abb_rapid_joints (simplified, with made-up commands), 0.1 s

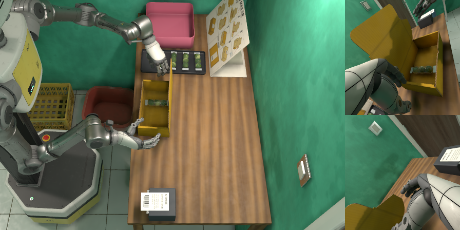R joints -2 1 -21 125 -7 -53 101, 591 -105 993, 60 77 -22, 72 -64 -26, 79, tips 11 3 134, 25 98 136, 7 98 136, -12 99 131. L joints 20 45 -20 116 57 -72 -7, 596 260 920, 5 -1 -100, -67 74 -4, 42, tips 14 -22 134, 25 -80 136, 7 -80 136, -11 -80 131. Torso joints 784. Base. Camera 668 -899 2418, 1 52 -85, 100 4 4
T_ROB_R: MoveAbsJ [-1.5,0.6,-20.8,125.1,-7.5,-53.3,101.4], v10, fine, tool0;
T_ROB_R: g_MoveTo 79.4;
T_ROB_R: Set_thumb [10.7,2.8,134.2];
T_ROB_R: Set_index [24.7,98.4,135.6];
T_ROB_R: Set_middle [6.7,98.3,135.5];
T_ROB_R: Set_ring [-11.7,98.8,131.3];
T_ROB_L: MoveAbsJ [20.4,45.0,-20.5,116.2,56.7,-71.6,-7.2], v10, fine, tool0;
T_ROB_L: g_MoveTo 42.0;
T_ROB_L: Set_thumb [13.8,-21.5,134.1];
T_ROB_L: Set_index [25.3,-79.6,135.7];
T_ROB_L: Set_middle [6.7,-79.9,135.6];
T_ROB_L: Set_ring [-10.9,-80.1,131.0];
Set_torso [784.1];
Set_base [0.0,0.0,0.0];

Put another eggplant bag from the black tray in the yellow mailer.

T_ROB_R: MoveAbsJ [-1.5,0.6,-20.8,125.1,-7.6,-53.3,101.4], v10, fine, tool0;
T_ROB_R: g_MoveTo 79.3;
T_ROB_R: Set_thumb [10.5,2.9,134.2];
T_ROB_R: Set_index [24.7,98.6,135.6];
T_ROB_R: Set_middle [6.6,98.5,135.5];
T_ROB_R: Set_ring [-11.7,98.9,131.3];
T_ROB_L: MoveAbsJ [17.0,45.3,-17.5,117.6,50.9,-71.2,0.5], v200, fine, tool0;
T_ROB_L: g_MoveTo 42.5;
T_ROB_L: Set_thumb [13.6,-21.4,134.2];
T_ROB_L: Set_index [25.3,-79.4,135.6];
T_ROB_L: Set_ring [-10.8,-80.9,131.6];
Set_base [0.0,0.1,0.0];
